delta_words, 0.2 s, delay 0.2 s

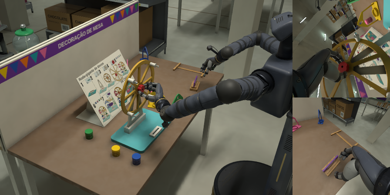R 370 931 1743, -45 89 -11, -3 10 99, 50, tips 15 14 124, 24 79 126, 6 79 125, -10 40 66, -21 39 60. L -12 792 1300, -85 -2 52, -52 17 -84, 33, tips 15 -23 124, 24 -70 125, 6 -71 125, -10 -41 57, -22 -41 52. Base. Camera 1049, 0 54 84, 100 0 0

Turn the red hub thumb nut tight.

R right 0 open 1t499500500i500501500m500500500r500500500l500500499 L down 1 away 1 tipnear 41 ccw 1 tipleft 24 close 15t501481495i499509498m500509497r500499499l500500500
